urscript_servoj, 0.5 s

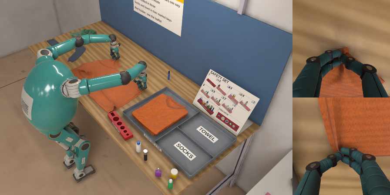R joints 107 55 -98 67 -74 71 119, 616 -248 17, 0 1 -100, -4 100 1, 0, tips 0 -6 143, 12 6 145, -12 7 145. L joints 103 39 -84 38 -87 76 -56, 700 244 17, 11 6 -99, 21 -98 -4, 0, tips 0 5 142, 12 -7 145, -12 -7 145. Torso joints 426. Base. Camera -439 -1589 1488, 47 57 -68, 77 -64 -1
servoj([1.8689, 0.9557, -1.7022, 1.1683, -1.2890, 1.2465, 2.0815]) # right
rq_move(255) # right
set_thumb([0.000, -0.006, 0.143]) # right
set_index([0.012, 0.006, 0.145]) # right
set_middle([-0.012, 0.007, 0.145]) # right
servoj([1.7903, 0.6786, -1.4723, 0.6575, -1.5211, 1.3234, -0.9848]) # left
rq_move(255) # left
set_thumb([0.000, 0.005, 0.142]) # left
set_index([0.012, -0.007, 0.145]) # left
set_middle([-0.012, -0.007, 0.145]) # left
set_torso([0.426])
set_base([0.000, 0.000, 0.0000])

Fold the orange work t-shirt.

servoj([1.8947, 0.9804, -1.6956, 1.1922, -1.2831, 1.2735, 2.0855]) # right
set_thumb([0.000, 0.010, 0.135]) # right
set_index([0.012, -0.006, 0.139]) # right
set_middle([-0.012, -0.007, 0.139]) # right
servoj([1.8208, 0.7264, -1.4697, 0.7365, -1.5200, 1.3546, -0.9471]) # left
set_thumb([0.000, -0.009, 0.134]) # left
set_index([0.012, 0.006, 0.139]) # left
set_middle([-0.012, 0.006, 0.139]) # left
set_base([0.000, 0.000, 0.0001])
